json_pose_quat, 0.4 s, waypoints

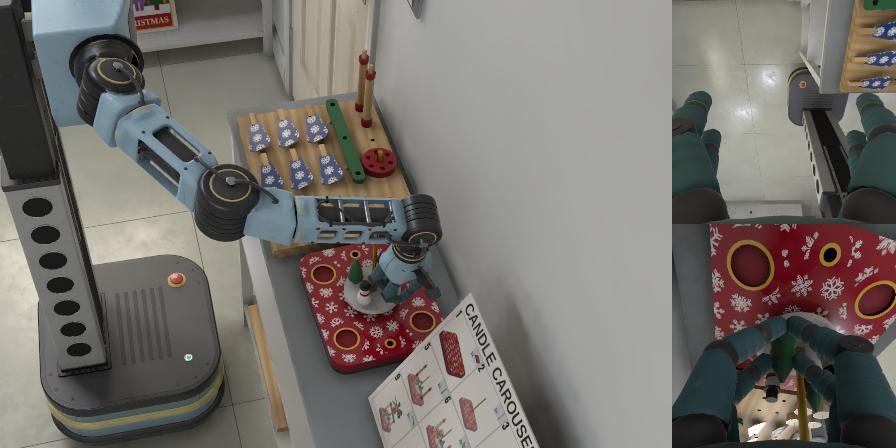R 511 -478 99, -4 15 -99, -95 -32 -1, 0, tips 19 -5 130, 19 9 131, -19 14 131, -19 -17 131. L 402 254 320, 0 0 -100, 0 -100 0, 112, tips 19 66 131, 19 -66 131, -19 -66 131, -19 66 131. Base. Camera 125 -1450 1475, 17 63 -76, 97 -22 4
{"right": {"position": [0.511, -0.478, 0.099], "rotation": [0.050, -0.809, 0.582, 0.061], "gripper": 0.000, "thumb": [0.019, -0.005, 0.130], "index": [0.019, 0.009, 0.131], "middle": [-0.019, 0.014, 0.131], "ring": [-0.019, -0.017, 0.131]}, "left": {"position": [0.402, 0.254, 0.320], "rotation": [0.000, -1.000, -0.001, 0.001], "gripper": 0.112, "thumb": [0.019, 0.066, 0.131], "index": [0.019, -0.066, 0.131], "middle": [-0.019, -0.066, 0.131], "ring": [-0.019, 0.066, 0.131]}, "base": [0.000, 0.000, 0.000]}

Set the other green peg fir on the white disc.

{"right": {"gripper": 0.033, "thumb": [0.019, -0.024, 0.132], "index": [0.019, 0.024, 0.131], "middle": [-0.019, 0.023, 0.131], "ring": [-0.019, -0.023, 0.131]}, "left": {"rotation": [0.000, -1.000, -0.001, 0.000]}}
